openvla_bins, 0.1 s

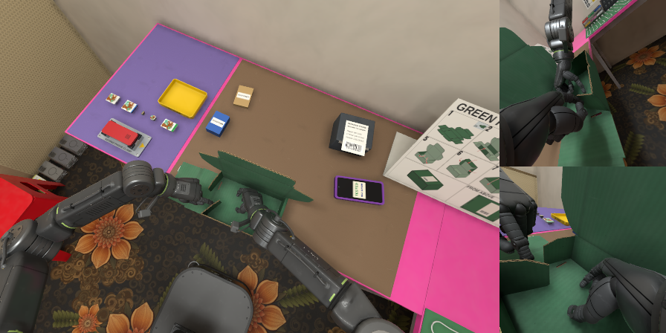R -37 114 740, -46 26 85, 5 -95 32, 21, tips 13 15 105, 13 62 106, 5 36 62, -9 33 55, -18 33 50. L -168 101 704, 1 32 95, -100 -4 3, 0, tips 27 -66 79, 24 -92 102, 4 -34 54, -9 -32 50, -19 -32 46. Base. Camera 1556, 2 -32 -95

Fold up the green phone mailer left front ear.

128 128 128 128 128 128 65 128 128 128 128 128 128 128 128 128 128 128 128 128 128 128 130 133 127 129 128 134 0 128 128 128 128 127 127 128 128 128 128 128 128 128 128 128 128 128 128
